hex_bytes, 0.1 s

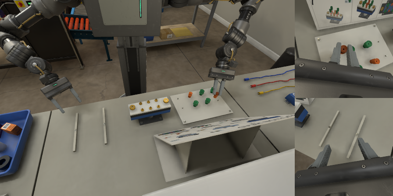R -350 515 390, 56 65 -52, -69 1 -73, 72. L 355 527 479, -18 67 -72, -97 0 25, 16. Camera 1429, 0 76 64, 100 0 0

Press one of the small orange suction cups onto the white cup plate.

80080080080080080057F89E8A681C7648098A3FF6
